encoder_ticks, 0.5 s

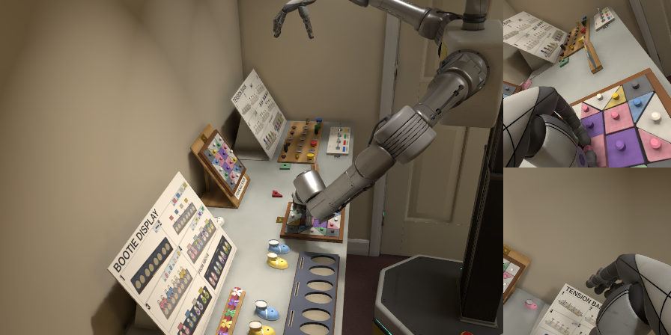R joints 103 43 -55 88 -109 98 -117, 625 -11 518, 5 0 -100, 100 0 5, 104, tips 9 -10 133, 25 112 135, 7 113 135, -11 113 131. L joints 44 85 -93 97 -21 24 73, 484 392 25, 2 -5 -100, -43 90 -6, 0, tips 18 -39 122, 19 -63 124, 7 -47 75, -11 -44 67. Torso joints 769. Camera 195 1583 880, 32 -82 -47, -94 -33 -6
3216,2535,1420,3053,802,3164,720,104,9,-10,133,25,112,135,7,113,135,-11,113,131,2550,3013,994,3152,1809,2327,2881,0,18,-39,122,19,-63,124,7,-47,75,-11,-44,67,769

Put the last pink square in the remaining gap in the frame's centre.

3216,2535,1420,3052,802,3164,720,104,9,-10,133,25,112,135,7,113,135,-11,113,131,2542,3005,998,3145,1812,2325,2874,0,18,-41,121,19,-62,123,7,-47,75,-11,-44,67,768
